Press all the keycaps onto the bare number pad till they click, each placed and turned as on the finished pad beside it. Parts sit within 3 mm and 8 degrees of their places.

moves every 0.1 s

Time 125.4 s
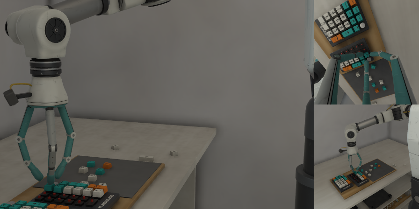C511 R444587489500600500465500594023t500482700i516509700m485509700e496489557

R502500499t500505500i495497500
R502501499t500505500i495497500m505497500
R501502499t500505500i495497500m505497500
R501503499t500505500i495497500m505497500
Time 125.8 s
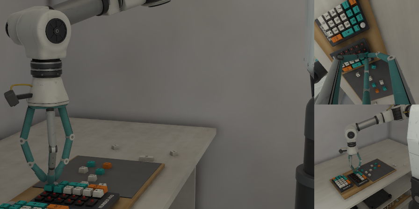C511 R445587489500600500465500594007t500489700i509505700m491505700e496489557

R501506499t500505500i495497500m505497500
R501509499t500505500i495497500m505497500
R501513499t500505500
R501516499t500504499i494497498m506497498
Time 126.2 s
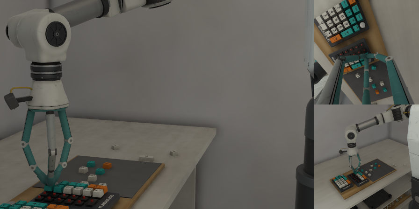C511 R444588489500600499465500594000t500493700i505503700m495503700e496490557

R501517499t500509496i488493495m512493495
R501517500t500514494i482489492m518490492
Rt500515494i481488491m519489491
Rt500514495m519490492
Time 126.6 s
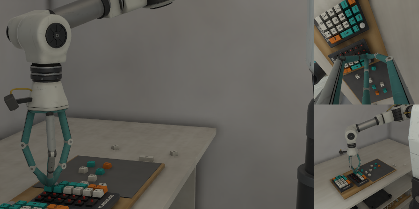C511 R444589489499600499465500594000t500495699i504503699m495502698e496490556

hold
hold
R502502500
R504492502i482489493m518490493
R510490512t500507497i489493495m511494495
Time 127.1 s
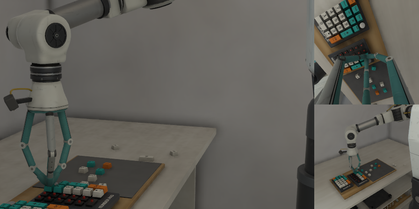C511 R444589489500600499465500594000t500495699i504502699m496502699e496490557

R518491524t500495500i502501499m498502499
R526493537t500487500i512506500m489507500e521489538
R531497546t500487501i512507501m488507501
R533498550i510506501
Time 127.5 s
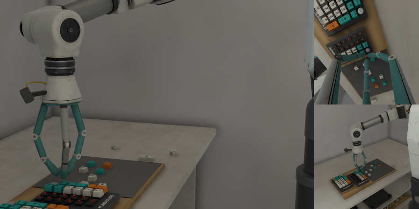C511 R451587499500600500465500594017t500484699i513507699m487507699e502487567

R533500550
R530509544m499501500
R525518536
R516518522
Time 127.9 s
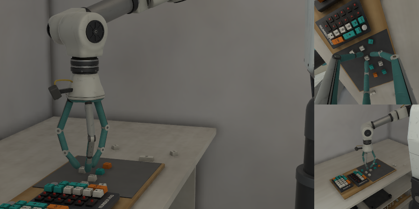C511 R460589514500600499465500594025t500481700i517510699m483510700e512486580

hold
hold
hold
hold
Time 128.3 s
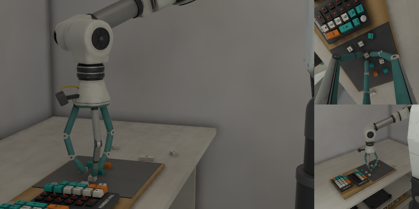C511 R462592517500600500465500594025t500481700i517510699m483510700e514487582

hold
R501499499
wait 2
R501504499
R501508499501500500500
R501510499
R500507499
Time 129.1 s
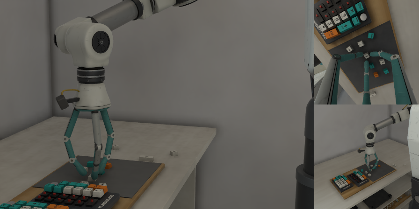C511 R462594517500600500465500594025t500481700i517510699m483510700e514488581

hold
hold
R501500499
Rt500505500i496498500m504497500
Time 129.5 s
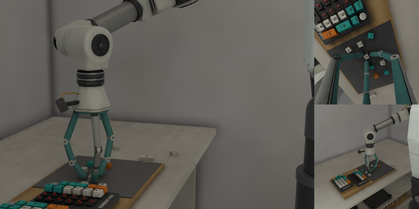C511 R462596517500600500465500594025t500481700i517510699m483510700e514489581

hold
Rt500505500i496498500m504498500
Rt500502499m502499499
Rt500506498i494496498m507496497
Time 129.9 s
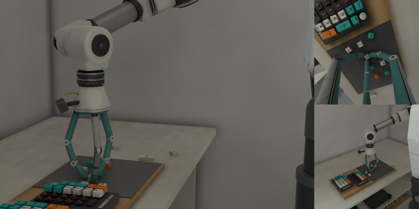C511 R462596517500600500465500594017t500486699i513508699m487508699e514489581

Rt500505498m507495497
Rt500505499i494496498
Rt500504499i496498499m505496499
Ri497499499m504496499
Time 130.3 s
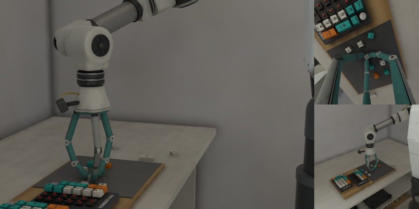C511 R462596517500600500465500594015t500487699i512507699m487508699e514489581

hold
hold
R501488499
R501479498
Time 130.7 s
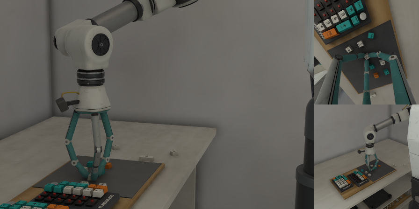C511 R462594517500600500465500594015t500487699i512507699m487508699e514489581

R500476493
R501480486
R500484472503502498500
R500486458506504497500
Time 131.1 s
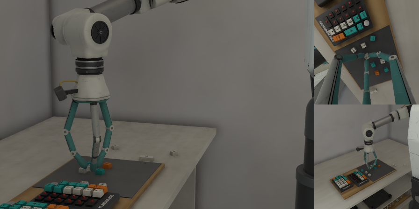C511 R462588512501600501466499594015t500487699i512507699m487508699e512486580

R500489444509506496500
R500493434511508495500
R500497429512508495500e453502426
R500499428512508495500m505495498
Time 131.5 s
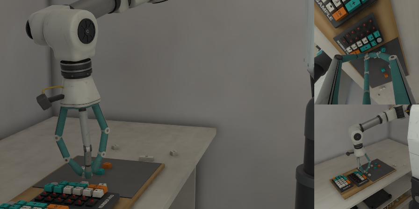C511 R462586493507599513474490596015t500487699i512507699m487508699e498486562

R501501437511507496500
R501503449509506497500
R502503468506504498500
R501502483
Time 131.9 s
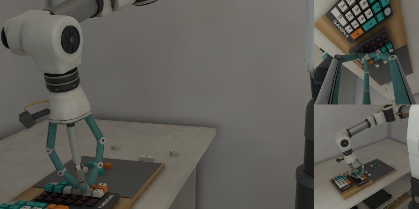C511 R463587478512597522479481596015t500486699i512507699m487507699e489488540

hold
hold
hold
hold
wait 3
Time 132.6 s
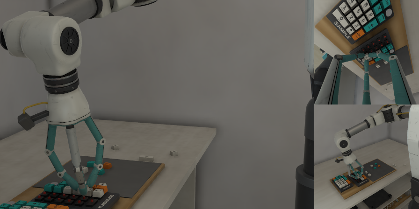C511 R463587478512597522479481596015t500486699i512507699m487507699e489489539

R500503498502498498500
R500507498504497496500
R500509497504497496500
R500508498
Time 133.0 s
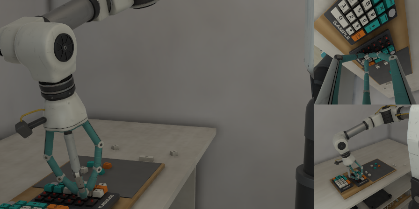C511 R463590477515596525476478595015t500487699i512507699m487507699e488490535

R501505499504499498500
R501502500505500497500t500503499i498500499m504496498
Rt500501500i499500500m501499500
R501500498503500498500t500499500i501500500m500501500
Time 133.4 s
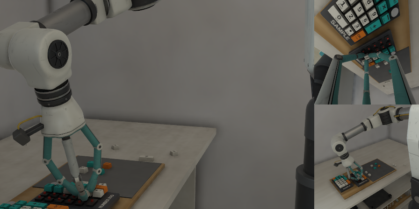C511 R463590478517594529475475594015t500487699i511507699m486507700e487491531

Rt500498500i502501500m499501500
Rt500497500i502501500m498501500
Rt500497500i503501500m497502500
Rt500497500m497502500
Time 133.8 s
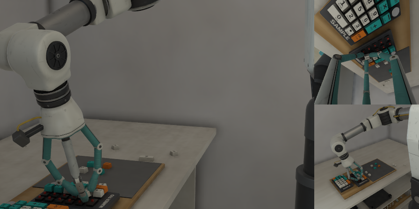C511 R463590478518594530475474593021t500483699i514508699m485508699e487491530

Ri502501500m497502500
Rm499501500
hold
Rm501500500
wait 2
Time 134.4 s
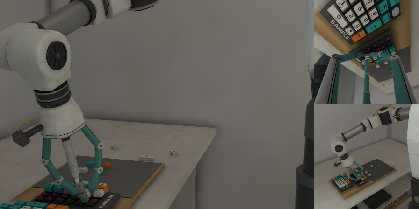C511 R463590478518594530475475593023t500482699i515509699m484510699e487491530

R501493499
R501487500499501501500t500501500i499499500m502499500
R502487503492505506500t500506500i494496500m507496500
R504491506484509512500t500501500i499499500m502499500
